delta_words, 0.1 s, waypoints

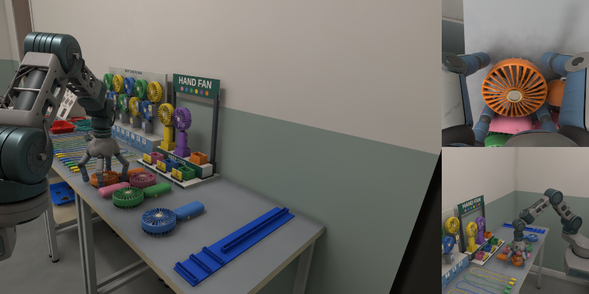R -400 437 920, 0 100 -1, 98 0 20, 108, tips 0 -63 158, 64 0 157, 0 63 157, -63 0 157. Base. Camera 464, 2 30 95, 100 -7 0

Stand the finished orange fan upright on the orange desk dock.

R right 0 tipaway 1 tipright 1 open 1i500500500m500500500r499500500
